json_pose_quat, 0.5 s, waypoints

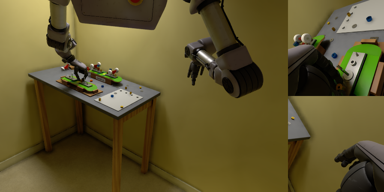R 307 -329 1006, 0 0 -100, 100 0 0, 96, tips 15 -12 123, 26 105 124, 5 106 125, -16 106 122, -40 102 103. L 526 366 846, 1 1 -100, -39 92 0, 8, tips 16 -35 124, 22 -60 126, 5 -55 124, -12 -41 57, -28 -39 52. Base. Camera -693 -130 1348, 90 4 -43, 9 -99 8
{"right": {"position": [0.307, -0.329, 1.006], "rotation": [0.000, 0.707, 0.707, 0.000], "gripper": 0.096, "thumb": [0.015, -0.012, 0.123], "index": [0.026, 0.105, 0.124], "middle": [0.005, 0.106, 0.125], "ring": [-0.016, 0.106, 0.122], "little": [-0.040, 0.102, 0.103]}, "left": {"position": [0.526, 0.366, 0.846], "rotation": [0.004, -0.198, 0.980, 0.002], "gripper": 0.008, "thumb": [0.016, -0.035, 0.124], "index": [0.022, -0.060, 0.126], "middle": [0.005, -0.055, 0.124], "ring": [-0.012, -0.041, 0.057], "little": [-0.028, -0.039, 0.052]}, "base": [0.000, 0.000, 0.000]}

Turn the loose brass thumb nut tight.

{"right": {"position": [0.306, -0.329, 1.006]}, "left": {"position": [0.524, 0.364, 0.846], "rotation": [-0.001, -0.637, 0.771, 0.001], "gripper": 0.014, "thumb": [0.016, -0.031, 0.124], "index": [0.022, -0.063, 0.126], "middle": [0.005, -0.059, 0.124], "ring": [-0.011, -0.041, 0.056]}}
